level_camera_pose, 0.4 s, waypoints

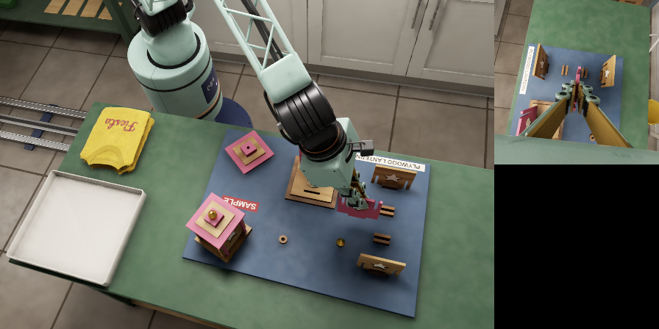R 142 932 394, 36 93 -12, -28 -1 -96, 5. Camera 1103, -11 87 47, 99 13 0
R536733348536593488472499404005

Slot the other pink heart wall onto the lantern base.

R513733367534594490472500404000
